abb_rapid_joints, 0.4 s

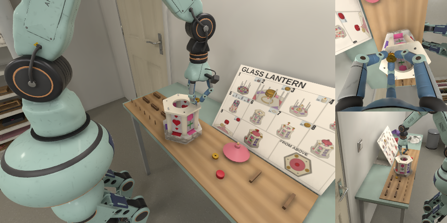R joints 21 21 113 4 39 -164, 407 -158 190, 0 0 -100, -77 63 0, 19, tips 0 -17 146, 15 9 146, -15 9 146. Torso joints 286. Base. Camera 28 -536 513, 44 69 -58, 81 -58 -7
MoveAbsJ [20.6,21.3,112.6,3.9,39.4,-164.3], vmax, fine, tool0;
g_MoveTo 19.0;
Set_thumb [0.0,-17.1,145.9];
Set_index [15.2,8.7,145.6];
Set_middle [-15.5,9.0,145.9];
Set_torso [285.5];
Set_base [0.0,0.0,0.0];

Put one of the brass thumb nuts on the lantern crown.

MoveAbsJ [20.6,23.1,112.9,4.1,37.3,-168.4], vmax, fine, tool0;
g_MoveTo 3.9;
Set_thumb [0.0,-10.1,142.8];
Set_index [5.9,4.1,141.5];
Set_middle [-4.9,2.9,140.9];
